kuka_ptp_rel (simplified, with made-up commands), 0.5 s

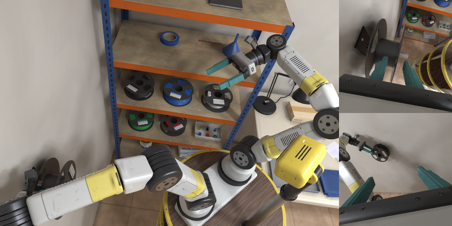R joints -5 -30 -17 114 48 86 112, 325 -87 246, 27 87 -41, 88 -40 -27, 110. L joints 66 16 -12 66 31 103 63, 321 596 104, 41 -34 -85, -68 -73 -4, 40. Camera -96 583 945, 43 -46 -78, -62 -77 11

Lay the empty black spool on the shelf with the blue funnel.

L: PTP_REL {A1 -0.97, A2 1.26, A3 0.38, A4 0.00, A5 -1.13, A6 0.75, A7 0.41}
L: GRIP(0.0)
